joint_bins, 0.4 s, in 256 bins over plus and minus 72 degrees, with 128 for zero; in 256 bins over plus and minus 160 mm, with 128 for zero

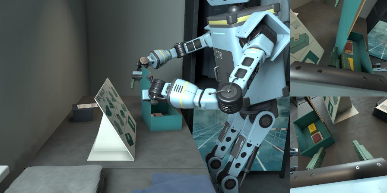R joints 68 55 -70 82 121 -52 -72, 525 -255 152, 19 75 -63, 96 -27 -3, 80. L joints 52 34 -48 89 100 -57 -63, 491 69 165, 7 -88 -48, -100 -8 0, 6. Torso joints 488. Base. Camera 640 1404 540, -9 -96 -26, -100 9 1

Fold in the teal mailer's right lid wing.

135 101 135 78 140 89 90 185 128 128 128 128 128 128 128 1 128 128 128 128
